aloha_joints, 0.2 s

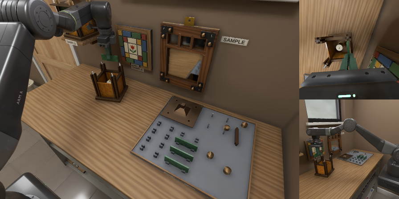R joints -24 67 23 3 90 -84, 756 255 222, -2 5 -100, 95 31 0, 5. Torso joints 521. Base. Camera 186 -351 596, 64 40 -66, 51 -86 -3
[-0.422, 1.163, 0.402, 0.053, 1.569, -1.461, 0.04, 0.521, 0.000, 0.000, 0.000]

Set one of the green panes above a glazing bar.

[-0.423, 1.165, 0.403, 0.053, 1.566, -1.460, 0.00, 0.521, 0.000, 0.000, 0.000]
